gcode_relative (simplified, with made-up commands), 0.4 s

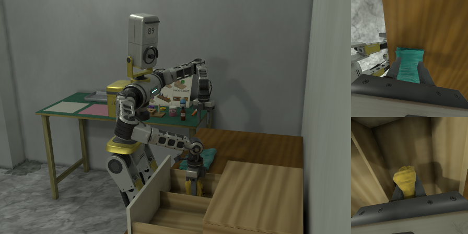R 423 -398 851, 0 0 -100, 3 100 0, 22. L 336 177 966, 0 0 -100, 98 -19 0, 44. Base. Camera 772 -1833 1679, -27 91 -32, 96 28 -2

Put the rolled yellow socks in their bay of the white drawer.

T1 G91 G1 X-0.1 Y0.2 Z-28.0 A-0.2 B-0.4 C0.5 S40.3
